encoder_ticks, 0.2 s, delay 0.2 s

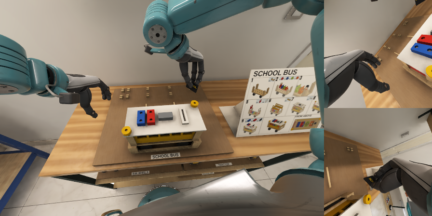R joints 138 21 -125 103 107 -109 128, 437 -227 235, -29 -17 -94, 34 -94 7, 2, tips 15 36 124, 24 52 126, 6 54 125. L joints 142 40 -122 130 79 -52 70, 440 108 214, 0 1 -100, -91 41 0, 63, tips 15 -7 124, 24 -86 125, 7 -86 125. Torso joints 283. Base. Head -16 50. Camera 151 -22 484, 62 -18 -77, -28 -96 0
3622,2285,629,3219,3266,807,3505,2,15,36,124,24,52,126,6,54,125,3667,2501,661,3523,2943,1461,2845,63,15,-7,124,24,-86,125,7,-86,125,283,0,0,2048,1862,2617

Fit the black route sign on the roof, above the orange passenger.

3663,2193,597,3229,3553,834,3791,0,17,39,123,23,50,125,6,53,125,3664,2502,660,3523,2938,1463,2847,64,15,-7,124,24,-85,125,6,-86,125,285,0,0,2048,1863,2616
